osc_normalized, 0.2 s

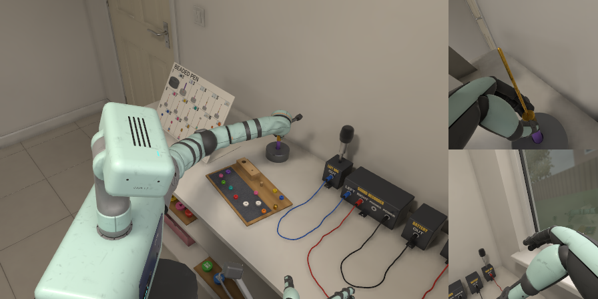R 434 -111 438, 36 82 -44, 93 -30 21, 81, tips 13 -10 103, 18 89 104, 3 90 105. L 412 776 106, 36 30 -88, 64 -77 0, 13, tips 13 -24 105, 20 -50 106, 5 -51 105. Base. Camera 318 -456 981, -8 78 -62, 99 10 0

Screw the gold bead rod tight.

[-0.003, 0.001, 0.001, 0.000, 0.000, 0.000, -1.00, 0.000, 0.000, 0.000, 0.000, 0.000, 0.000, 0.000, 0.000, 0.000, -0.005, 0.000, -0.006, -0.014, -0.001, -0.641, 1.00, 0.003, -0.043, -0.013, -0.003, 0.010, -0.006, 0.000, 0.005, -0.007, 0.000, 0.000, 0.000]
